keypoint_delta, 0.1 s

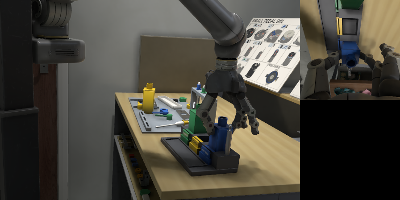R 230 294 902, 4 100 1, 96 -4 27, 42, tips 0 -33 175, 30 95 176, 0 33 177, -30 96 176. Base. Camera 1234, 2 24 97, 100 -6 0

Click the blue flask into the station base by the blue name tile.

R500517501513499505484501496t500536485i500500500m500445470r500500500
